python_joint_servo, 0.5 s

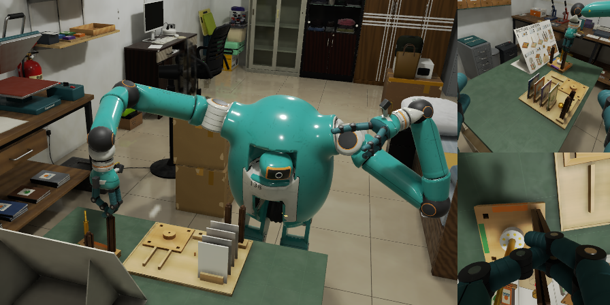R joints 112 85 -99 87 -72 80 116, 510 -407 164, 1 0 -100, 7 100 1, 0, tips 0 6 134, 12 -1 142, -12 -1 142. L joints 34 60 62 142 -61 89 -71, 278 248 413, 59 -75 -29, -78 -62 3, 126, tips 0 75 145, 12 -74 147, -12 -74 147. Torso joints 452. Base. Camera 1492 263 873, -88 -27 -40, -31 95 4
right.servo_j([1.948, 1.481, -1.733, 1.522, -1.254, 1.396, 2.025])
right.gripper.move(0.000)
right.move_thumb(0.000, 0.006, 0.134)
right.move_index(0.012, -0.001, 0.142)
right.move_middle(-0.012, -0.001, 0.142)
left.servo_j([0.597, 1.042, 1.088, 2.480, -1.057, 1.561, -1.248])
left.gripper.move(0.126)
left.move_thumb(0.000, 0.075, 0.145)
left.move_index(0.012, -0.074, 0.147)
left.move_middle(-0.012, -0.074, 0.147)
torso.move(0.452)
base.move(0.000, 0.000, 0.000)

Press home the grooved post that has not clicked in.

right.servo_j([1.949, 1.482, -1.731, 1.524, -1.258, 1.396, 2.028])
right.move_thumb(0.000, 0.016, 0.125)
right.move_index(0.012, -0.012, 0.137)
right.move_middle(-0.012, -0.013, 0.136)
left.servo_j([0.599, 1.044, 1.088, 2.478, -1.057, 1.560, -1.249])
